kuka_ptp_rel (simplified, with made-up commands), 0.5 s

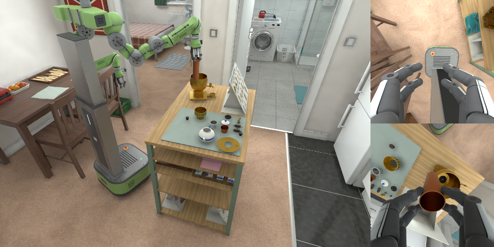R joints 29 37 67 13 114 152 28, 564 -478 1227, 3 -6 -100, 52 85 -3, 33, tips 19 -24 145, 18 25 146, -18 23 145, -18 -23 145. L joints -22 -53 40 117 133 130 -115, 237 134 940, 0 0 -100, 0 -100 0, 40, tips 18 28 146, 18 -28 146, -18 -28 146, -18 28 146. Torso joints 841. Base. Camera -721 -1493 1794, 61 54 -58, 66 -76 -2

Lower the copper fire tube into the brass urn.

R: PTP_REL {A1 -4.09, A2 8.41, A3 -22.85, A4 10.83, A5 11.01, A6 -11.86, A7 9.71}
R: GRIP(17.7)
L: PTP_REL {A1 -0.15, A2 -0.13, A3 -0.05, A4 0.19, A5 0.00, A6 -0.04, A7 0.17}
L: GRIP(39.9)
